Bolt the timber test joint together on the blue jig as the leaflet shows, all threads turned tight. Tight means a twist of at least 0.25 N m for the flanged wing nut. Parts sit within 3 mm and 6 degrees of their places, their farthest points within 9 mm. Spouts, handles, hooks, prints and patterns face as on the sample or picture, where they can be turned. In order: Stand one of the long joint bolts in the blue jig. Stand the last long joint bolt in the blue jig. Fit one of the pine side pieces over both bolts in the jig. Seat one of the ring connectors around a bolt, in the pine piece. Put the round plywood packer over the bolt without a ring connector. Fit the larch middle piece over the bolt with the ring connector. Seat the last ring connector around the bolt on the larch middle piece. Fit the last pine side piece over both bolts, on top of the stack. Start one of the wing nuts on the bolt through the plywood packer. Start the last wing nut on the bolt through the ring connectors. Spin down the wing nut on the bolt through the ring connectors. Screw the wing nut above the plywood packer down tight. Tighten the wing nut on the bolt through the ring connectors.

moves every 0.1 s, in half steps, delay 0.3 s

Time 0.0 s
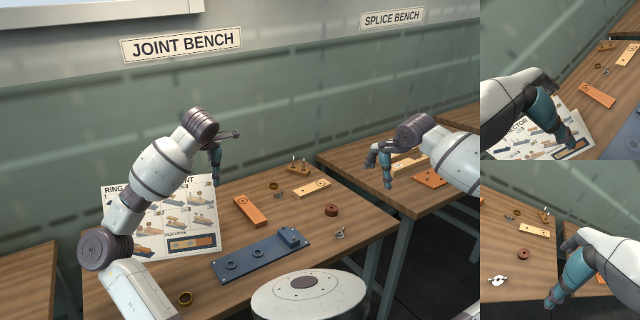C529 R618649483500600501491499600119t521486652i530630654m506630655e676631363 L471631474500600500509500400119t521514652i530370654m506370654e394650405

hold
R500496500 L500496500
R501488498e501488498 L501488498e507504513
R501476496e499476496 L501476496e512500521
R499464496e500462494 L501466496e515490519
R499458496e498452493 L499456496e515478513
R499448497502500501500e496444492 L499448496e515466507
R501440498e494442492 L501442498502500501500e516458503
R501446498e495446494 L501446498e511456499
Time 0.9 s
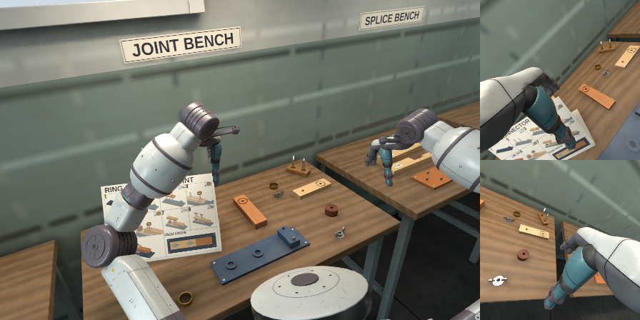C529 R618645483500600501491499600119t521486652i530630654m506630655e675626362 L471627474501600501509501400119t521514652i530370654m506370654e396649408

R502452501e495446494 L500452500e509456497
R500460500e497448495 L500460500e506460494
R499458502e497448495 L499458502e506458494
R500456500e497448495 L500456500e506458494
R500454500e495448494 L500454500e508456496
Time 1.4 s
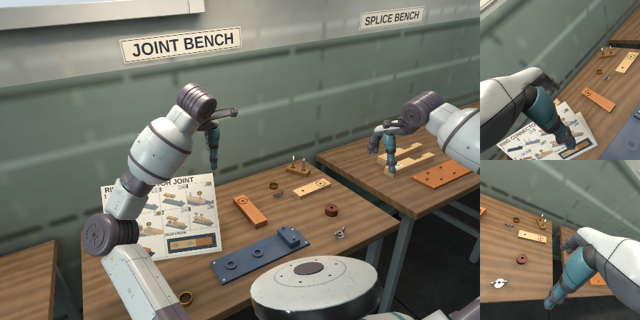C529 R618631482500600501491499600119t521486652i530630654m506630655e674612360 L471612473501600502509501400119t521514652i530370654m506370654e399639409

R500456500e495450494 L500458500e506460495
R500458500e497452497 L499458502e508460496
R499460502e497452497 L499460502e506460495
R499458502e497452497 L500458500e506458495
R500458500e497452497 L500458500e506460495
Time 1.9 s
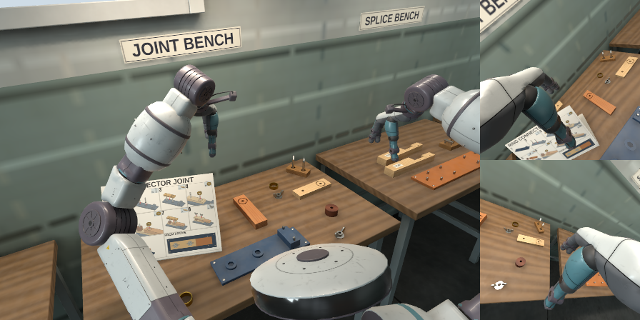C529 R618619482500600501491499600119t521486652i530630654m506630655e673598359 L471601473501600501509501400119t521514652i530370654m506370654e401628407

R500456500e497452497 L500456500e506458495
R500458500e497452497 L499460502e506460495
R499458502e496454499 L499458502e506458495
R499458502e496454499 L501458503e507458498
R501456503e496454499 L501458503500500500500e507458498
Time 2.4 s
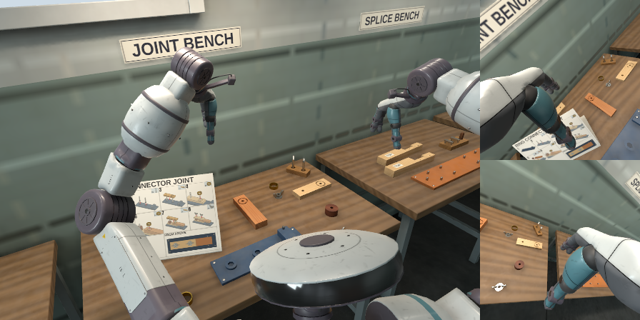C529 R618609482500600501491499600119t521486652i530630654m506630655e672586358 L471590473501600501509501400119t521514652i530370654m506370654e402618406

R499456502e496454501 L499458502e507458498
R499460502e496456501 L499458502e505458497
R499466502e498458499 L499464502e503462497
R499476502498500499500e500464500 L499474502e499470496
R499486502e501478503 L499486502498500499500e499480497
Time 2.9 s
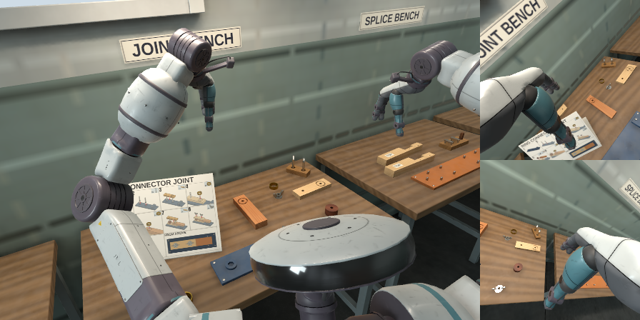C529 R618597483500600501491499600119t521486652i530630654m506630655e671574358 L471579473500600501509501400119t521514652i530370654m506370654e404607405

Le500494500
R501500503
hold
L500496500
hold
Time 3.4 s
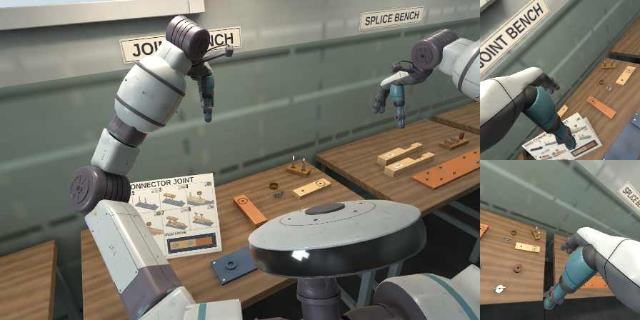C529 R618592483500600501491500600119t521486652i530630654m506630655e671567358 L471574474501600500509500400119t521514652i530370654m506370654e404601405

hold
B500497504
B500491510
B500485517
B499480522
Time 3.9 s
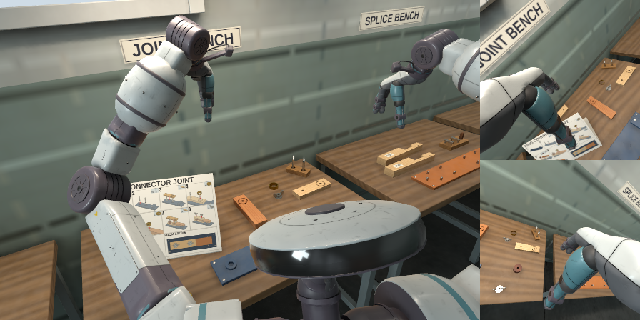C529 R618592483500600501491499600119t521486652i530630654m506630655e671567359 L471574474501600500509500400119t521514652i530370654m506370654e404601405

B499475528
B500470533
B500466537
B500464540
B500463542
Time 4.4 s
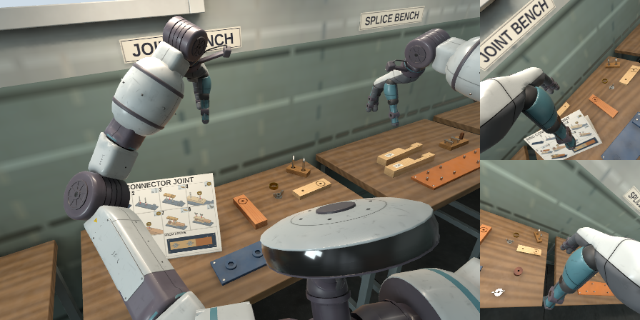C529 R614592489500600501485499599119t521486652i530630654m506630655e675567368 L468574471501600500515500401119t521514652i530370654m506370654e406601397

B501462542
B500462542
B500463541
B500466539
B500469535
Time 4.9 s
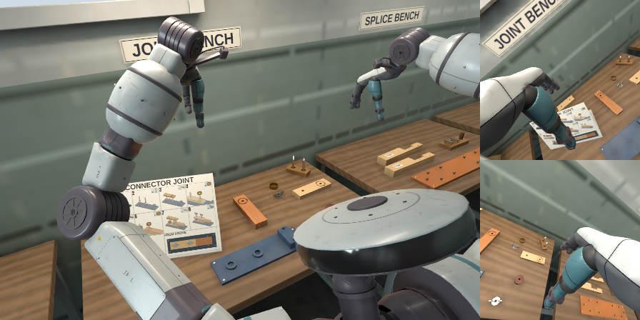C529 R604592501500600501471499596119t521486652i530630654m506630655e682567390 L462574462501600500529500404119t521514652i530370654m506370654e411601381

B500473531
B500477526
B500482520
B500488513
B500494506
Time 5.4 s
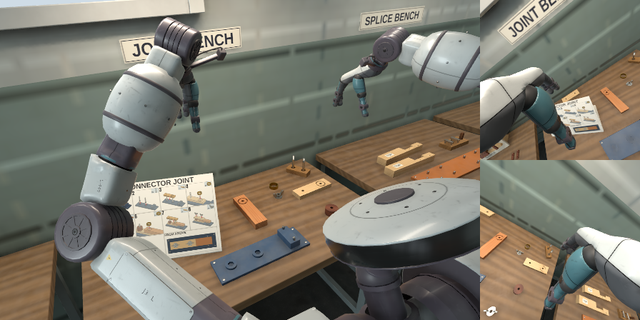C529 R594592511500600501459500591119t521486652i530630654m506630655e685567411 L458574454501600501541500409119t521514652i530370654m506370654e418601366

hold
hold
hold
hold
hold
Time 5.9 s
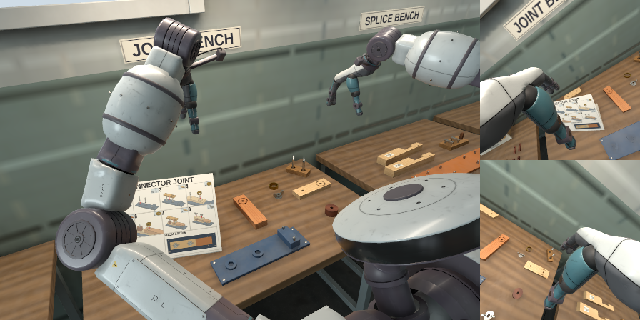C529 R591592515500600501455499589119t521486652i530630654m506630655e686567418 L457574451501600500545500411119t521514652i530370654m506370654e421601362

hold
hold
hold
R501498498500500503500
R507498498
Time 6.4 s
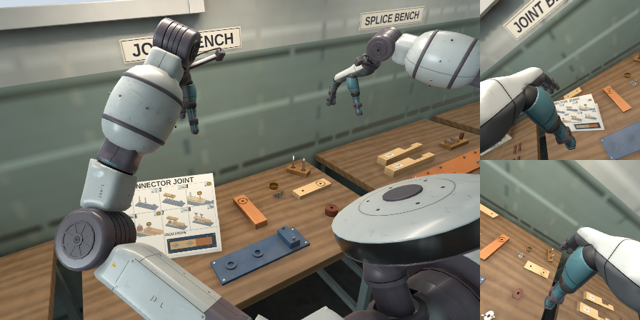C529 R590592514500600501455499589119t521486652i530630654m506630655e686567418 L457574451501600501545500411119t521514652i530370654m506370654e421601362

R510496498501502506500
R510496498501502506500e512502489
R511496496499502507500e514502486
R512494494501502508500e517504485
R515492494500504510500e520510485
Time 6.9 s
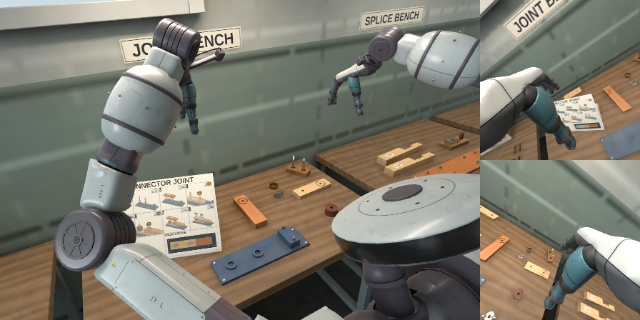C529 R591591514498600501455498589119t521486652i530630654m506630655e687568417 L457574451501600501545500411119t521514652i530370654m506370654e421601362

R518492494500504513500e521510484
R518492494500504513500e525512482
R519492492501504514500e528514481
R518492491500504516500e528518481
R519492490499504517500e529520480
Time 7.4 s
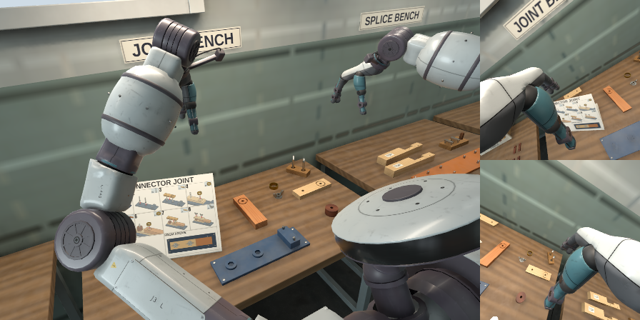C529 R594590513490599501458494591119t521486652i530630654m506630655e692570414 L457574451501600501545500411119t521514652i530370654m506370654e421601362

R520492491499504520500e530522478
R520490491499504520500e533524478
R520492488499504520500e532526480
R519490487500502523500e534530481
R517492485498502524500e535534479
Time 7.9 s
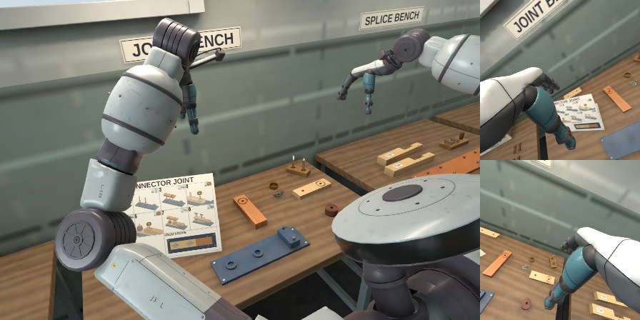C529 R598588511475597502462488592119t521486652i530630654m506630655e699574409 L457574451501600501545500411119t521514652i530370654m506370654e421601362

R516490487498502524500e534536481
R514490486497502526500e532538482
R513490484497502529500e532542482
R514490486497502529500e531544484
R522490492498504524500e530548488
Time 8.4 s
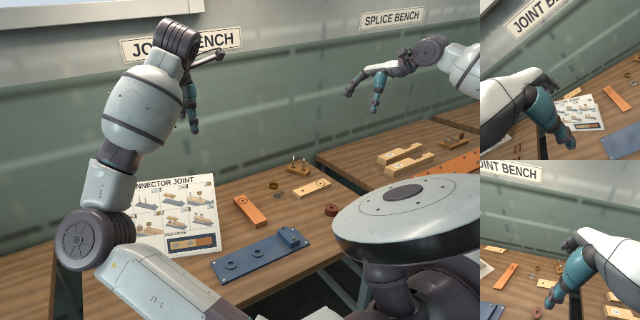C529 R602585507456590502468482593119t521486652i530630654m506630655e708582403 L457574451501600501545500411119t521514652i530370654m506370654e421601362

R541490507499506520500e528548491
R557496518500508516500e525548492
R567500526503508513500e523552493
R568502527502508510500e521552496
R565504527502508510500e517550501
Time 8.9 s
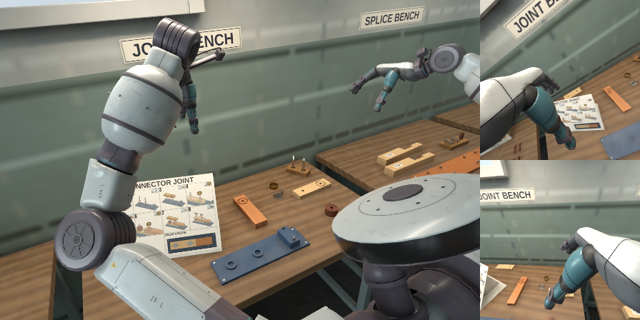C529 R607582505437578503475477594119t521486652i530630654m506630655e716594400 L457573451501600501545500411119t521514652i530370654m506370654e421601362

R560506528500508510500
R554510529500508510500
R548514529501506508500
R544514531502506510500e507554513
R538514529501504508500e503552518
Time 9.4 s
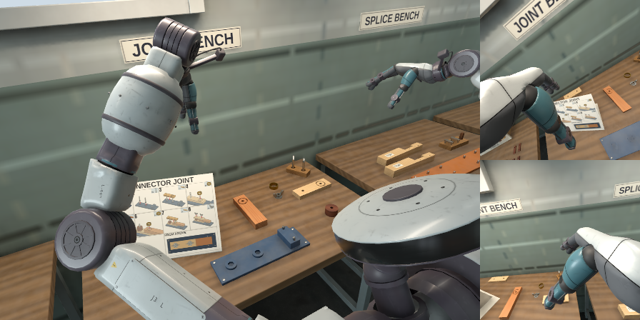C529 R623582512430570509485473595119t521486652i530630654m506630655e721607399 L457574451501600501545500411119t521514652i530370654m506370654e421601362

R532516531500504510500e501550521
R526516531501504508500e498544522
R518518532499502507500e494544526
R510518532499502507500e492544529
R502516533499500507500e488542534
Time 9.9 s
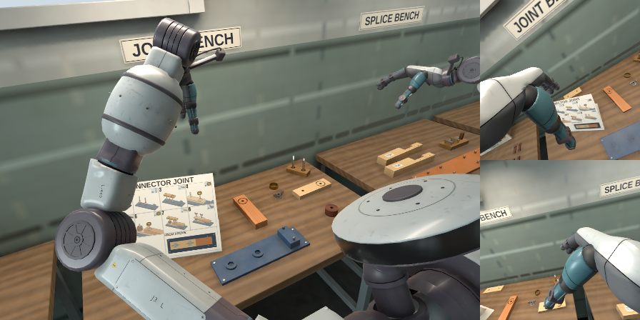C529 R634585520424564512491472595119t521486652i530630654m506630655e723621403 L457574451501600501545500411119t521514652i530370654m506370654e421601362

R498512532501500506500e485534537
R493510533500500503500
R486508533502500504500
R480506530502498504500e480526538
R476504529e477516538 Le500498497
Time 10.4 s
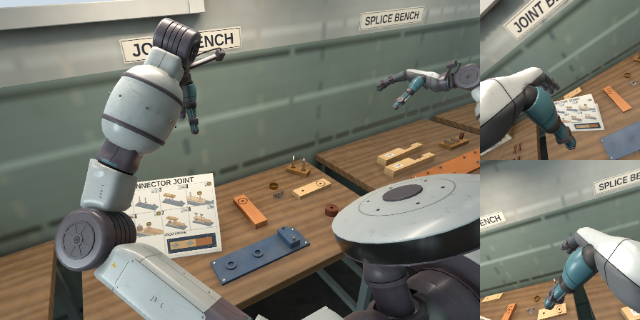C529 R636589528420559513494471596119t521486652i530630654m506630655e720631411 L457574451501600501545500411119t521514652i530370654m506370654e421601362

R472498529502498501500e477512541
R466494529502498501500e473510543
R460490530502496501500e470504543 Le502498501
R459494528e473498540
R455508533499498494500e467500543
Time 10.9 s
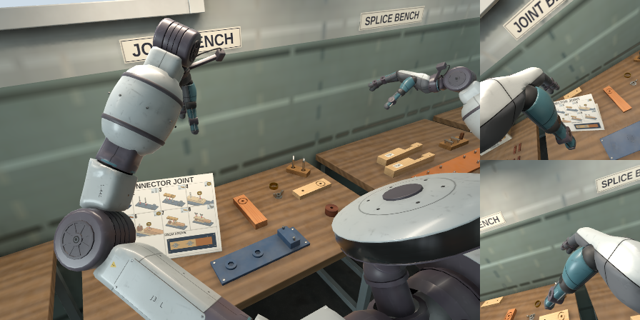C529 R632590536418556512494470595119t521486652i530630654m506630655e715637421 L457574451501600500545500411119t521514652i530370654m506370654e421601362

R442542546494498485500e457500553
R429576558486500476500e446500560
R422590561484500469500e439492566
R422588555485500467500e438488560
R427578546488502467500e438484558
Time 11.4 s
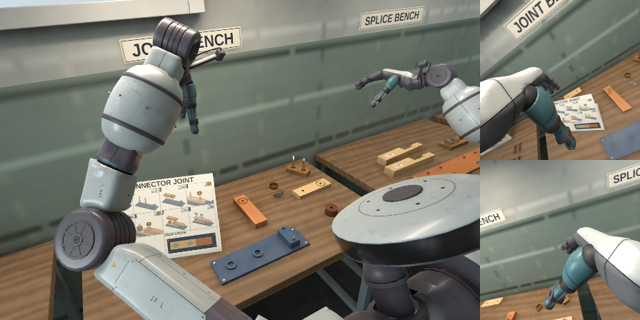C529 R620592545420560509490472595119t521486652i530630654m506630655e705638433 L457573451501600501545500411119t521514652i530370654m506370654e421601362

R433566538489504466500e438482550
R442558533491504467500e440476549
R445548530492504468500e442470543
R452542528494504467500e441474537
R455530523495504468500e444470534
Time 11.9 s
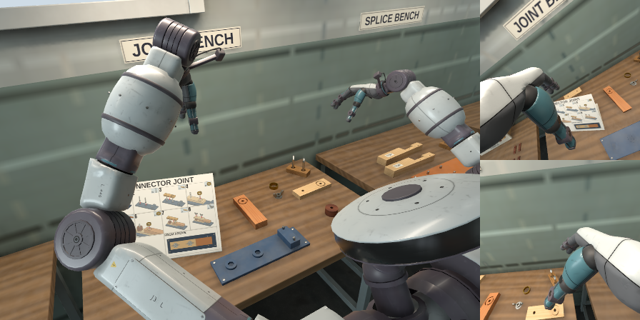C529 R602614558440580500485488598119t521486652i530630654m506630655e689635448 L457574451501600500545500411119t521514652i530370654m506370654e421601362

R462526518497506469500e449468528 Le498498496
R467520515498506470500e454468522
R473512514500506472500e455468520
R476504514500506474500 Le502500504
R480502512501506477500e459472516
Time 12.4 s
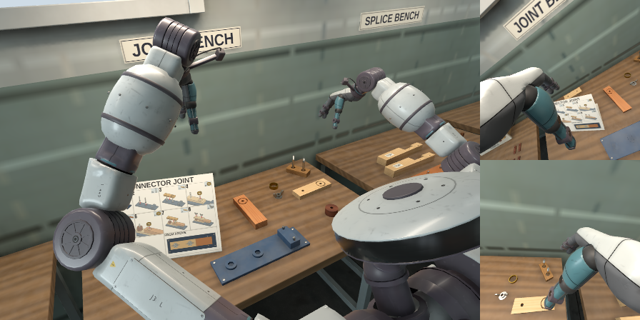C529 R591624564464593497486498599119t521486652i530630654m506630655e675627457 L457574451501600501545500411119t521514652i530370654m506370654e421600362

R484504510502506478500e463472514
R487492510502506481500e472470506
R492496504502506481500e474478507
R492492504503504484500
R495496503501504486500
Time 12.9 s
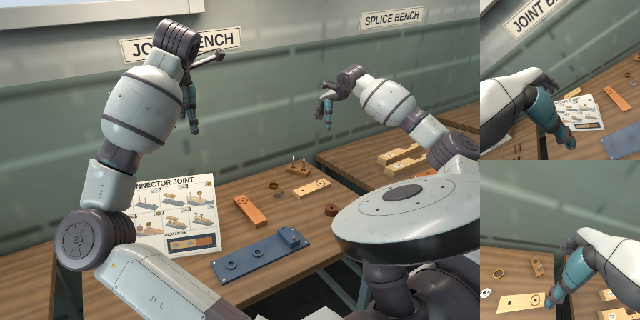C529 R586626568485599498492501600119t521486652i530630654m506630655e664620462 L457574451501600501545500411119t521514652i530370654m506370654e421601362

R493496505500502490500
R496496505501502493500
R499496502501502496500
hold
hold
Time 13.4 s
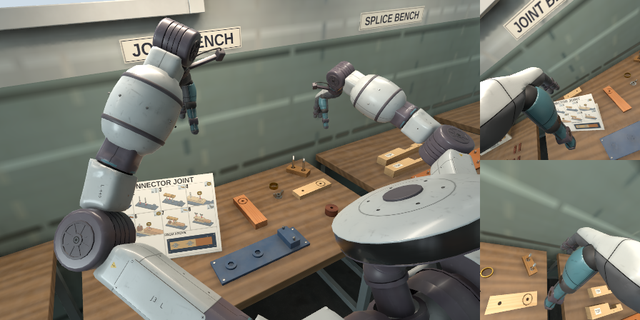C529 R585625569498600499496500600119t521486652i530630654m506630655e658615464 L457574451501600501545500411119t521514652i530370654m506370654e421601362

hold
hold
hold
Ri498500500m500490500
Ri496500500m500463493
Ri493500499m501435468
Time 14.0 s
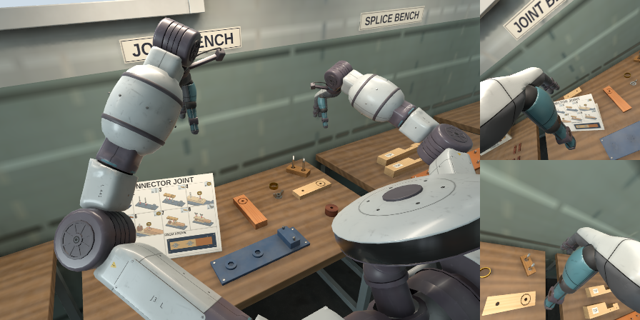C529 R585624569500600500497500600119t521486652i530630654m506630655e657615464 L457574451501600501545500411119t521514652i530370654m506370654e421601362

Ri494500499m502439450
Rm503464449
Rm502488469
Rm501498488
Rm500500496
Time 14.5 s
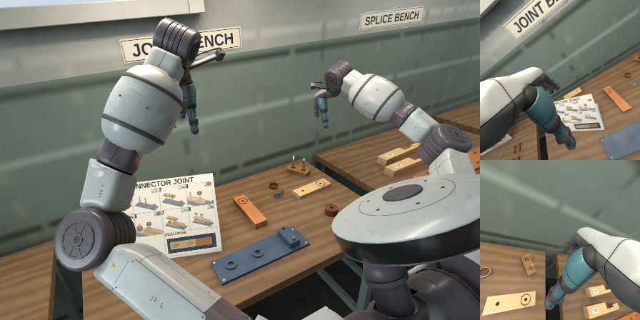C529 R585624569500600500497500600087t521486652i523629653m508560615e657615464 L457574451501600501545500411119t521514652i530370654m506370654e421601362

hold
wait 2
R497518507501502498500t500502501i499491502
R492536516501506498500t500505501i499487502e489504507
R484562529498510499500t500508501i500486501e484516507
R481576536500512500500t500511501i500488500e477522512
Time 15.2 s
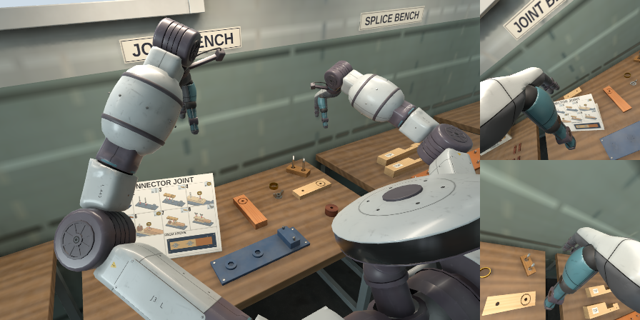C529 R585625569500600500497500600085t521486652i522629653m508555593e657615464 L457574451501600501545500411119t521514652i530370654m506370654e421601362

R480590540500512500500t500512501i500490500e472528516
R482594542500514500500i500490500
R479590542502514501500t500505498i500489500
R480590540503514500500t500506499i500489500
R478592539501512498500t500508499i500489500
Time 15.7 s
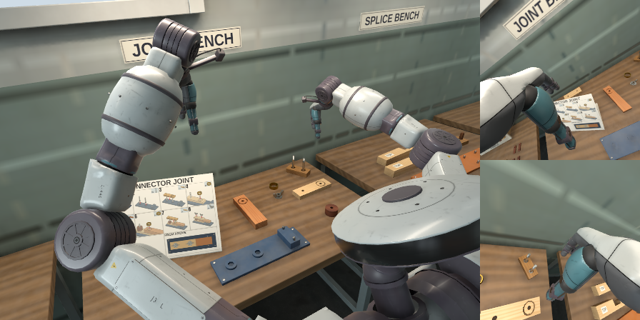C529 R581643577500600499506501600060t522501654i521608654m508555593e652619466 L457574451501600500545500411119t521514652i530370654m506370654e421601362

R480592538501512498500t500510500i501489500e459530513
R482592535501512498500t500511500i501489500e460528511
R486584530503512500500t499511500i500496500
R490570518502510501500t500511500i500496500
R497548507502506501500t500511500i500497500
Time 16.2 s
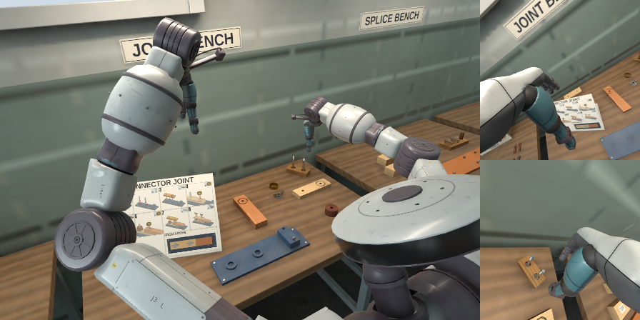C529 R575666588501600500518500598041t522512653i522592654m508555593e641628471 L457573451501600501545500411119t521514652i530370654m506370654e421601362

R499524502t500510500
Rt500501500i500497500
Rt501508499i502489498m500500497
Rt500501500i500500501m501500500
R498500499t500503500i500501500m500500501
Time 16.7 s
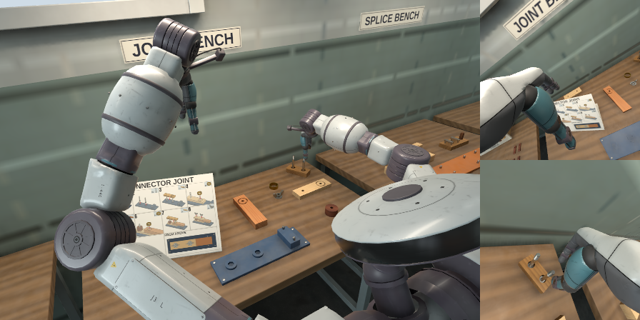C529 R574679591500600500523500597022t521528653i523586655m508555593e636634472 L457574451501600500545500411119t521514652i530370654m506370654e421601362

R494504492t499502501i499503501
R489510486t500503500
R489522488t500504499i500494499m500500499
R494534495t501511497i502488497m500499496
R498538499498502499500t500501500i500499500m501500500
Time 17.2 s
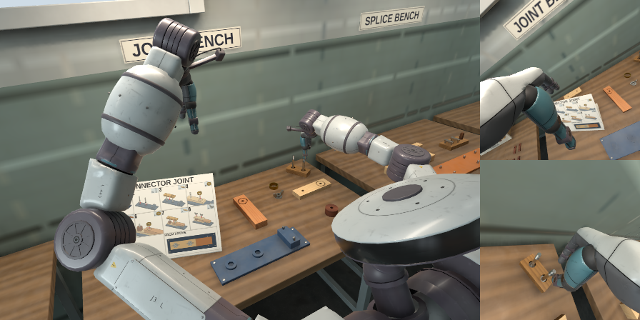C529 R573679590500600500523500597017t521531653i523583655m508555593e636635472 L457574451501600501545500411119t521514652i530370654m506370654e421601362

R500532500t500503500i500498500m500500499e497506500
R500516500500500500500t499495502i498507502m500500502
Ri499504501
hold
Ri500502500
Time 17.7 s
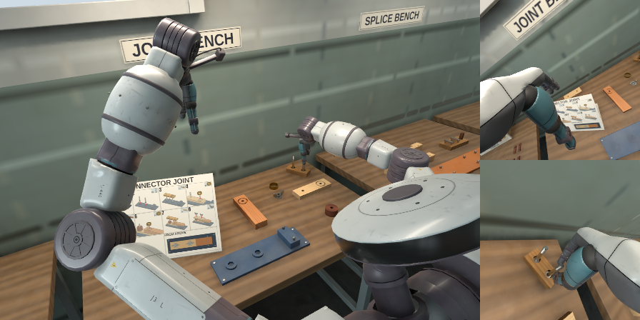C529 R572687589501600500524500597008t522537652i524578654m509554591e637638472 L457574451501600500545500411119t521514652i530370654m506370654e421601362

R500502500t500503500i500498500
Rt500506500i501494500
Rt500506500
Rt500505500i501494500
Rt500505500i500495500
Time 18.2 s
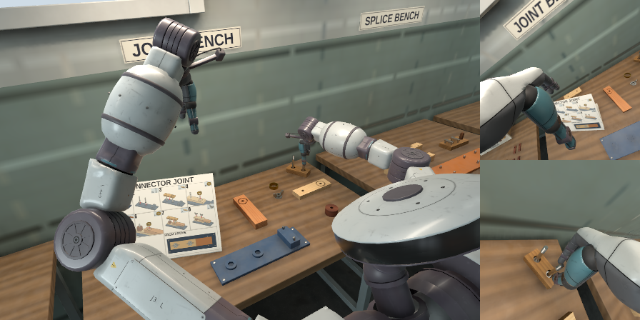C529 R572687589500600500524500597011t521535653i523581655m509554593e637637472 L457574451501600501545500411119t521514652i530370654m506370654e421601362

Rt500505500i500495500
Rt500505500i501494500
Rt500501500i500498500
Rt500505498i501494498m500500499
Rt501510496i502490496m500500496
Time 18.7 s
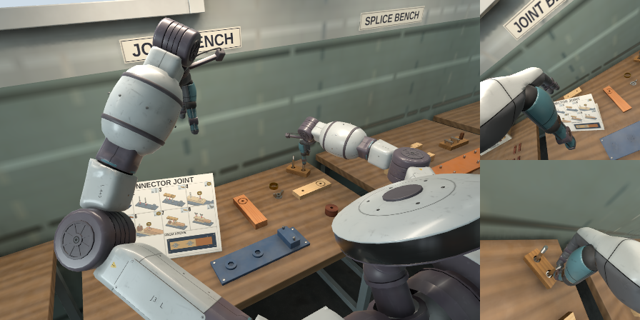C529 R572687589500600500524500597000t521543654i524573655m509554593e637637472 L457574451501600501545500411119t521514652i530370654m506370654e421601362

Rt501514495i502487495
Rm500500496
Rm500500496
Rt502512497m500500496
Rm500500496
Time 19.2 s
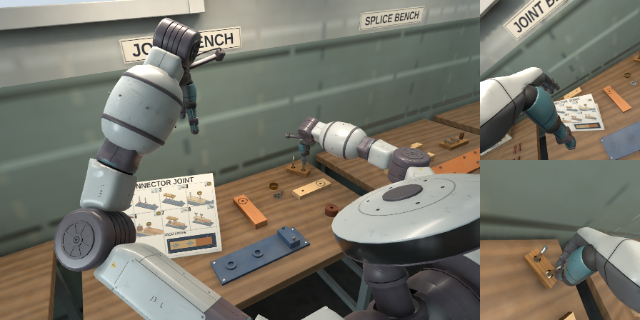C529 R572687589500600500524500597000t521544653i524571655m509554589e637638472 L457574451501600500545500411119t521514652i530370654m506370654e421601362

R500496500
R500478500m500500496
R497456497500498500500
R485438477500492500500m500500496
R471436450500484500500
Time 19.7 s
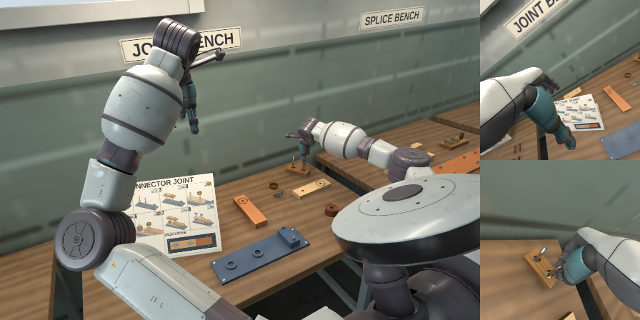C529 R572687589500600500524500597000t521544653i524571655m509554584e637637472 L457574451501600501545500411119t521514652i530370654m506370654e421601362

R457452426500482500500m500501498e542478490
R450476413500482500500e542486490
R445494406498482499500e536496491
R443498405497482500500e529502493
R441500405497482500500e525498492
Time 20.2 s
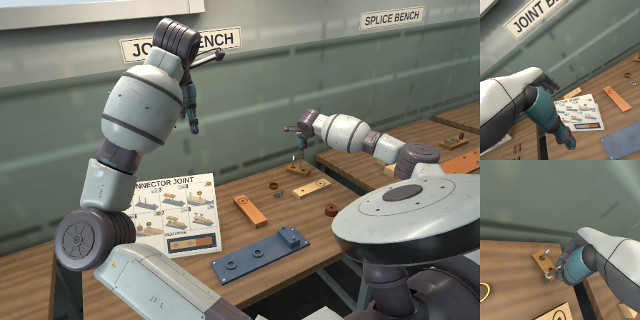C529 R565674578500600501514499599000t521545653i524571655m509555579e642633471 L457574451501600501545500411119t521514652i530370654m506370654e421601362

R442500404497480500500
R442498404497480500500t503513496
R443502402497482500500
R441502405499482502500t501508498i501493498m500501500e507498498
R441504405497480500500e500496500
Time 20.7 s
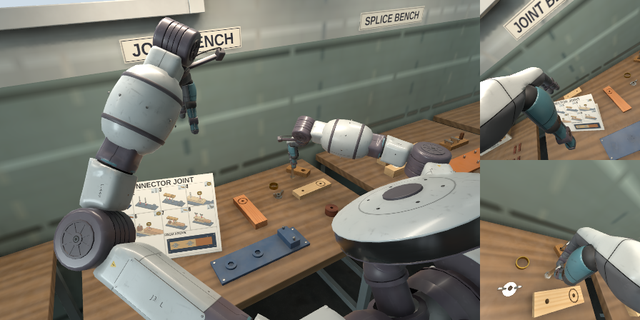C529 R551673554501600501497499600000t521547652i525567654m509555579e650632468 L457574451501600501545500411119t521514652i530370654m506370654e421601362

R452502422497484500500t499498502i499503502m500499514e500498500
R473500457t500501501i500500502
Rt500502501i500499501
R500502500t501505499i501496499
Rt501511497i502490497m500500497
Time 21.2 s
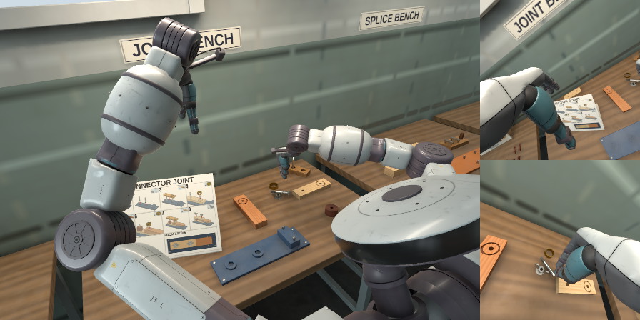C529 R537673532500600501483499598000t521549653i525567655m509554586e651632468 L457574451501600501545500411119t521514652i530370654m506370654e421601362

R500500500500500500500t501507498i501494498
R499500502t500504499i500496499
R494512513500510500500t501501499i500499499
R489532530500520500500t500493500i499506500m500500502
R481554549500530500500t500488500i499510500m500500504
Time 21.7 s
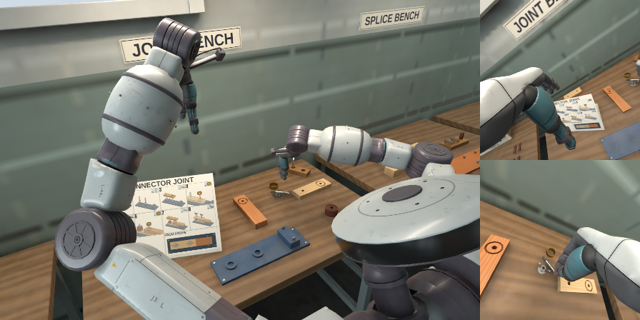C529 R537674532500600500483500598000t521551653i525566655m509554589e651632468 L457574451501600500545500411119t521514652i530370654m506370654e421601362

R475570562500536500500i499511500
R473580565500542500500i499507500e418526518
R475584559501546498500e412526516
R482568542503540500500
R491550521503528500500
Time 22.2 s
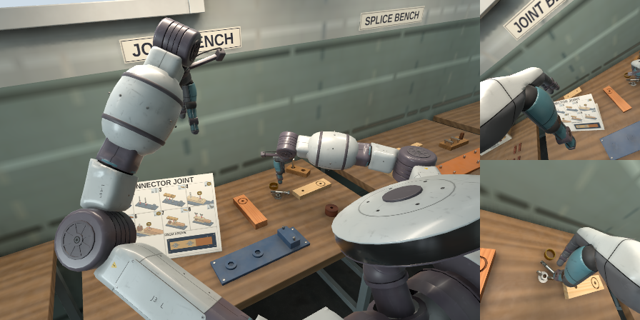C529 R533685542500600499505501600005t521540653i524576655m509554593e641636471 L457574451501600501545500411119t521514652i530370654m506370654e421601362

R498524509503514500500
hold
hold
hold
R500514500t500502500i500499500
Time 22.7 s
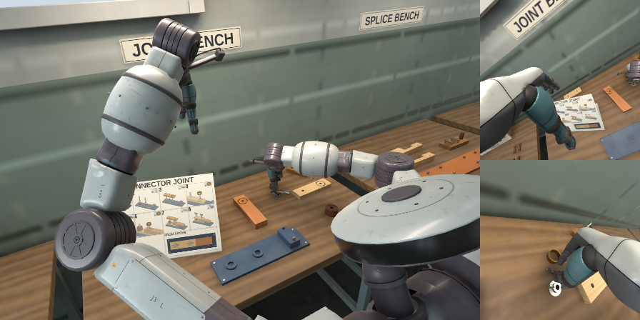C529 R530698550500600500530500595007t521538653i523578655m509554593e626642474 L457574451501600500545500411119t521514652i530370654m506370654e421601362

R501526498i500498500
R501524498
hold
hold
hold
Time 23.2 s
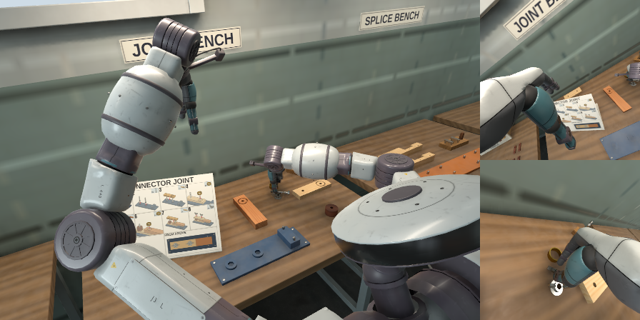C529 R530701550500600500530500595005t521540653i523576655m509554593e626643473 L457574451501600501545500411119t521514652i530370654m506370654e421601362

hold
R500504500
R500508500
R500512500
R500510500
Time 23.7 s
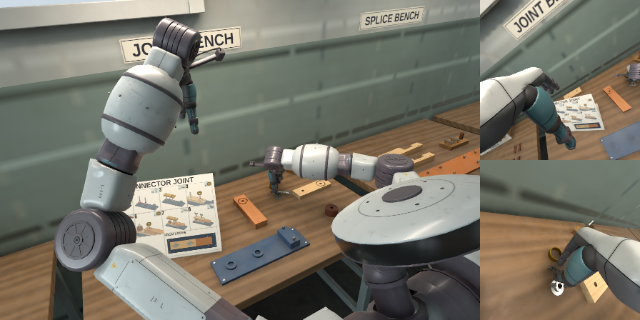C529 R530702550500600500530500595004t521540653i524576655m509554593e626644473 L457574451501600501545500411119t521514652i530370654m506370654e421601362

R502510501
R502510501
R502510501
R500510500
R500500500
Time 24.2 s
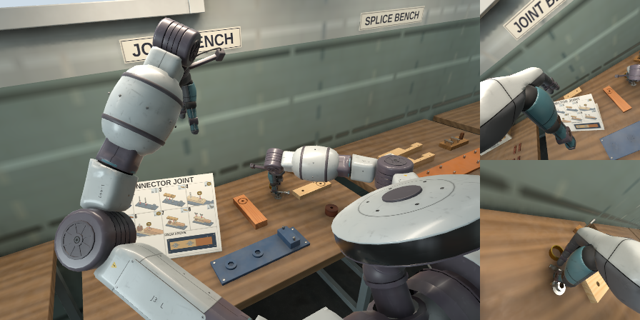C529 R530704550500600500530500595004t521540653i524576655m509554593e626645473 L457574451501600501545500411119t521514652i530370654m506370654e421601362

Ri500501500
hold
hold
hold
hold
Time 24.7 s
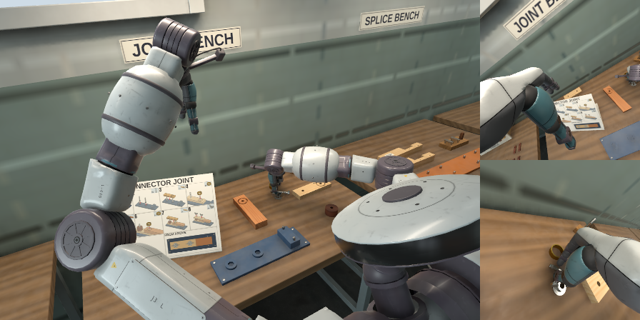C529 R530705550500600500530500595004t521540653i524575655m509554593e626646473 L457574451501600501545500411119t521514652i530370654m506370654e421601362

hold
R500502500
hold
R500504500
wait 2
Rt500503500i500498500
Rt500506500i500496500
Ri500495500
Rt500506500i501494500
Rt500505500i501494500
Rt501503499i501496499
R498504499t500506497i501493497m500500497
